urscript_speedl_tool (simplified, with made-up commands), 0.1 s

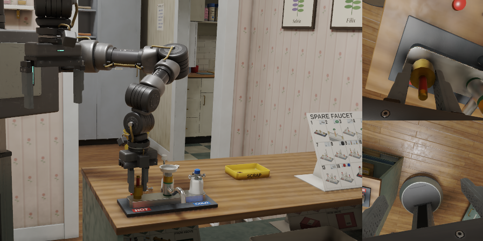R -264 153 970, 0 100 0, -65 0 -76, 110. L -116 481 1363, 0 100 0, 87 0 50, 32. Base. Camera 550, 1 19 98, 100 -4 0

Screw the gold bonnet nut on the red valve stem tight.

right: speedl(in_tool([0.000, 0.000, 0.000, 0.00, 0.00, 0.00]), a=5)
right: rq_move(0)
left: speedl(in_tool([0.000, 0.000, 0.000, 0.00, -0.01, 1.90]), a=5)
left: rq_move(201)
set_base([0.000, 0.000, 0.00])
